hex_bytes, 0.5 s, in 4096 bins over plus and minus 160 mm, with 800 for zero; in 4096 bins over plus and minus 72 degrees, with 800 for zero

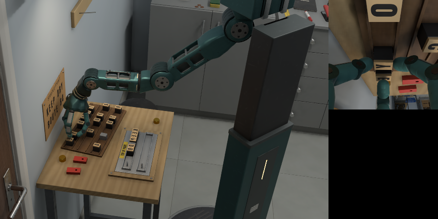R -282 1194 1472, -10 90 -42, 73 -22 -64, 32, tips 0 -25 152, 21 12 152, -21 12 153. Base. Camera 1239, 4 58 81, 100 -7 0

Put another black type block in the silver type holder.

800800800800800800EE480084E7E07A67C97D586A7C57CE800800800
